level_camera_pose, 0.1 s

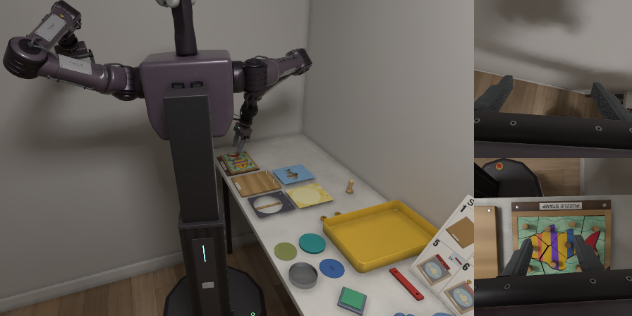R -31 742 1457, -34 93 -13, -38 -1 93, 57. L -675 290 1343, -18 83 53, 90 -8 44, 110. Base. Camera 1668, -2 48 88, 100 4 0
R492686614466593487462499593057 L331572586482583553590492544110 B500500500

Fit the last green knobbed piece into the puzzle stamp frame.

R494677617466593486461500592083 L331573586481583553590493544110
